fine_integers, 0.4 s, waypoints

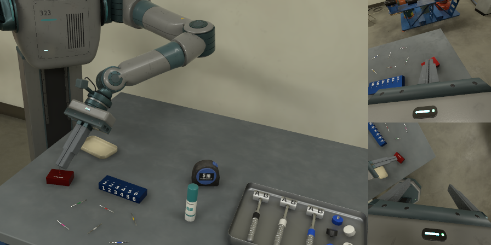R 610 -389 269, 0 0 -100, 0 -100 0, 128. L 665 -164 48, 38 -66 -64, -87 -50 0, 1. Camera 1574 -377 680, -74 47 -48, 50 87 7
60968,-38941,26922,-31399,18,33,12800,66512,-16442,4833,21818,-12600,10151,82

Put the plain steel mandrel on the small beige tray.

60945,-38925,26942,-31409,20,9,12800,66421,-16348,9193,22584,-11951,9404,2
